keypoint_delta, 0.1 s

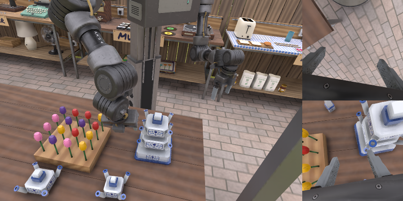R -60 489 497, 13 87 48, 99 -8 -12, 60. L 411 537 829, 0 100 0, 82 0 58, 110. Camera 691, 4 59 81, 100 -7 0

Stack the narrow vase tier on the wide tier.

R447508487503515471503510472 L500500500500500501500500500
